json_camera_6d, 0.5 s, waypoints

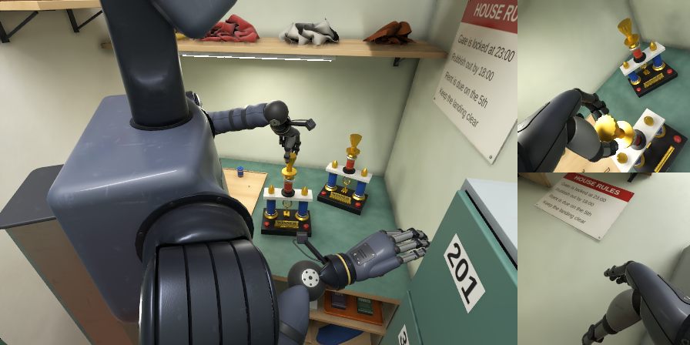R 299 176 571, 82 32 48, 51 -79 -35, 96, tips 15 -12 123, 21 106 124, 4 106 125, -13 107 122, -28 104 102. L 115 -61 957, 2 83 55, -46 50 -74, 47, tips 16 -16 125, 24 -78 125, 6 -78 125, -10 -40 66, -21 -39 59. Base. Camera 1602, -1 -83 -55
{"right": {"position": [0.299, 0.176, 0.571], "rotation": [-0.263, -0.531, 0.806, 0.508, -0.786, -0.352], "gripper": 0.096, "thumb": [0.015, -0.012, 0.123], "index": [0.021, 0.106, 0.124], "middle": [0.004, 0.106, 0.125], "ring": [-0.013, 0.107, 0.122], "little": [-0.028, 0.104, 0.102]}, "left": {"position": [0.115, -0.061, 0.957], "rotation": [0.889, 0.242, -0.389, -0.457, 0.497, -0.737], "gripper": 0.047, "thumb": [0.016, -0.016, 0.125], "index": [0.024, -0.078, 0.125], "middle": [0.006, -0.078, 0.125], "ring": [-0.010, -0.040, 0.066], "little": [-0.021, -0.039, 0.059]}, "base": [0.000, 0.000, 0.000]}

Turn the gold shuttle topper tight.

{"right": {"position": [0.299, 0.176, 0.571], "rotation": [-0.264, -0.531, 0.806, 0.507, -0.787, -0.352], "gripper": 0.096, "thumb": [0.015, -0.012, 0.123], "index": [0.021, 0.106, 0.124], "middle": [0.004, 0.106, 0.125], "ring": [-0.013, 0.107, 0.122], "little": [-0.028, 0.104, 0.102]}, "left": {"position": [0.115, -0.061, 0.958], "rotation": [0.811, 0.314, -0.493, -0.585, 0.455, -0.672], "gripper": 0.038, "thumb": [0.015, -0.021, 0.125], "index": [0.024, -0.074, 0.125], "middle": [0.006, -0.074, 0.125], "ring": [-0.010, -0.040, 0.065], "little": [-0.021, -0.039, 0.059]}, "base": [0.000, 0.000, 0.000]}
